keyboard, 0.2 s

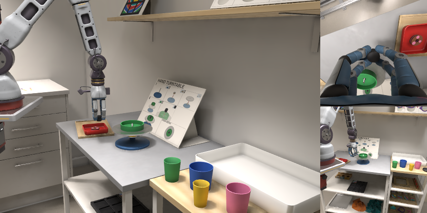R -280 388 1392, 0 100 0, -29 0 96, 8, tips 18 -13 146, 18 12 146, -18 11 146, -18 -12 146. Base. Camera 523, 0 24 97, 100 -1 0

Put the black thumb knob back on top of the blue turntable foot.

> d49 r9 s1 q24 x8
